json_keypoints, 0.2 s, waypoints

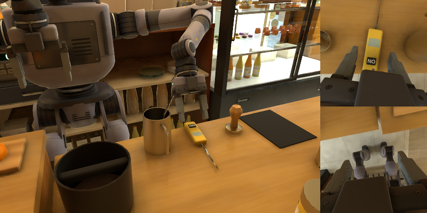R 432 -53 1026, 0 0 -100, 0 -100 0, 94. L 493 326 867, 55 -8 -83, -15 -99 0, 62. Camera 1041 24 1221, -84 30 -46, 35 94 -3
{"right": {"points": [432.0, -52.6, 1146.2, 432.0, 4.5, 1026.3, 431.9, -109.5, 1026.2]}, "left": {"points": [427.4, 335.6, 966.6, 487.3, 285.4, 866.7, 499.3, 366.4, 866.8]}}

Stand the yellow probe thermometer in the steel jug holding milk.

{"right": {"points": [431.9, -52.6, 1146.2, 432.0, 4.4, 1026.2, 431.9, -109.6, 1026.2]}, "left": {"points": [428.2, 336.2, 967.2, 487.8, 285.8, 867.4, 499.9, 366.7, 867.3]}}
